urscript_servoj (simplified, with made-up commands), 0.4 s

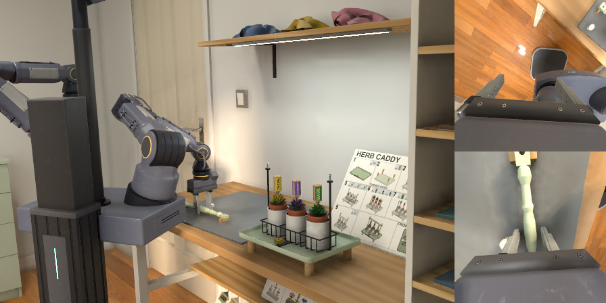R joints -55 88 -72 113 83 56 64, 411 -149 30, 0 0 -100, -89 45 0, 45. L joints -34 -27 -18 126 -27 87 22, 222 271 338, 0 0 -100, 0 -100 0, 110. Torso joints 554. Base. Camera -1239 -980 564, 90 39 -17, 39 -92 -4
right: servoj([-0.9579, 1.5417, -1.2489, 1.9648, 1.4490, 0.9752, 1.1192])
right: rq_move(151)
left: servoj([-0.5990, -0.4756, -0.3089, 2.2067, -0.4712, 1.5208, 0.3859])
left: rq_move(0)
set_torso([0.554])
set_base([0.000, 0.000, 0.0000])

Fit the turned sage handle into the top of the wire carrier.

right: servoj([-0.9589, 1.5406, -1.2471, 1.9695, 1.4554, 0.9693, 1.1131])
right: rq_move(250)
